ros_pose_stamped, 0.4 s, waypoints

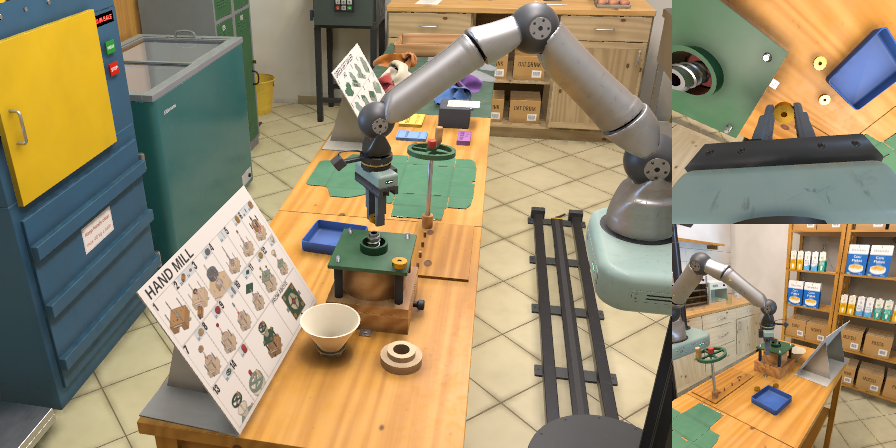R 611 121 160, 0 0 -100, 63 -78 0, 27. Base. Camera 382 1473 851, 20 -87 -46, -98 -22 -2
pose: {position: {x: 0.6113, y: 0.1212, z: 0.1603}, orientation: {x: -0.943, y: -0.333, z: -0.001, w: 0.000}}
gripper: {position: 0.0269}
base: {forward: 0.0000, left: 0.0000, turn_left: 0.000}

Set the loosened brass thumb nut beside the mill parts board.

pose: {position: {x: 0.5968, y: 0.0661, z: 0.1066}, orientation: {x: -1.000, y: 0.014, z: 0.001, w: 0.001}}
gripper: {position: 0.0000}
